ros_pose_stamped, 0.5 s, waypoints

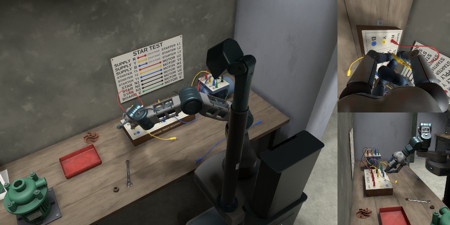R 594 286 942, 67 -16 -72, 55 -55 63, 0, tips 0 -16 157, 24 0 161, 0 -24 98, 0 0 150. Base. Camera -532 624 2006, 67 -32 -67, -49 -87 -7
pose: {position: {x: 0.5941, y: 0.2862, z: 0.9421}, orientation: {x: 0.831, y: 0.414, z: 0.287, w: 0.237}}
gripper: {position: 0.0000}
thumb: {thumb_x: 0.0000, thumb_y: -0.0163, thumb_z: 0.1571}
index: {index_x: 0.0240, index_y: 0.0000, index_z: 0.1613}
middle: {middle_x: 0.0000, middle_y: -0.0237, middle_z: 0.0981}
ring: {ring_x: 0.0005, ring_y: 0.0000, ring_z: 0.1504}
base: {forward: 0.0000, left: 0.0000, turn_left: 0.000}

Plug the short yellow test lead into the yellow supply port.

pose: {position: {x: 0.5892, y: 0.2875, z: 0.8936}, orientation: {x: 0.845, y: 0.350, z: 0.301, w: 0.269}}
thumb: {thumb_x: 0.0000, thumb_y: -0.0155, thumb_z: 0.1567}
index: {index_x: 0.0056, index_y: 0.0000, index_z: 0.1534}
middle: {middle_x: 0.0000, middle_y: -0.0239, middle_z: 0.0979}
ring: {ring_x: 0.0094, ring_y: 0.0000, ring_z: 0.1444}
base: {forward: 0.0000, left: 0.0000, turn_left: 0.001}
